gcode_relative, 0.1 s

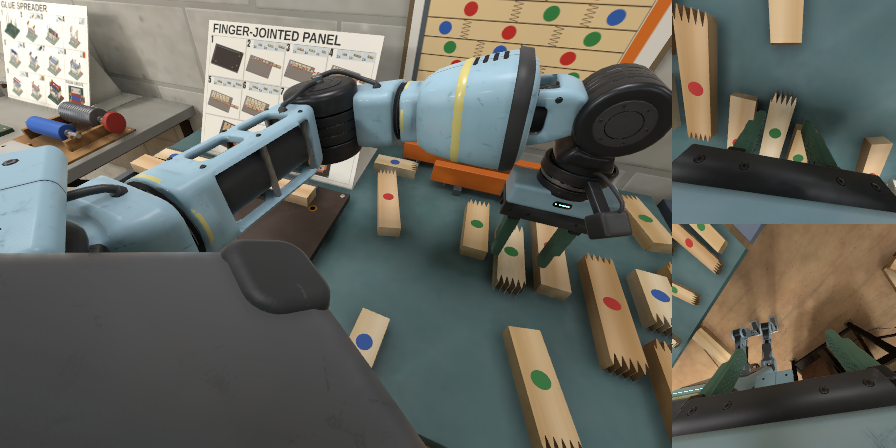R 305 -306 1158, 0 0 -100, 0 -100 0, 110. L 560 158 918, 0 0 -100, -57 82 0, 51. Base. Head 57 44. Camera 181 69 1243, 39 61 -69, 84 -54 0

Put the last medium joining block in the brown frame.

T2 G91 G1 X1.7 Y-2.0 Z-5.6 A0.0 B0.0 C-0.5 S51.1
